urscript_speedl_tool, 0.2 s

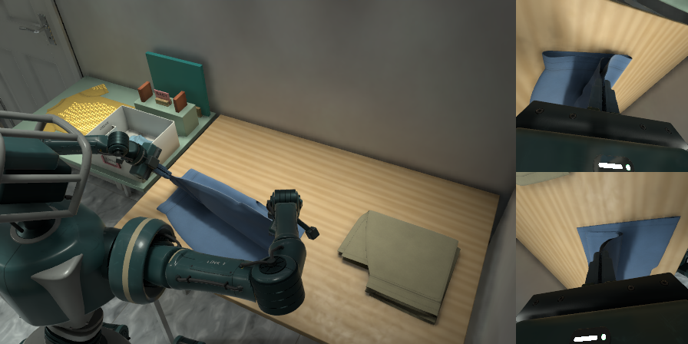R 13 1007 819, 0 92 38, -47 34 -82, 3. L -372 1060 1112, 50 84 20, 39 -43 81, 3. Base. Camera 1958, -4 69 72, 100 6 0

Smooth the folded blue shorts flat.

speedl(in_tool([-0.011, -0.176, -0.068, -0.20, 0.03, 0.01]), a=5) # right
rq_move(252) # right
speedl(in_tool([-0.015, 0.101, -0.024, 0.05, 0.02, 0.04]), a=5) # left
rq_move(253) # left
set_base([0.000, 0.000, 0.00])
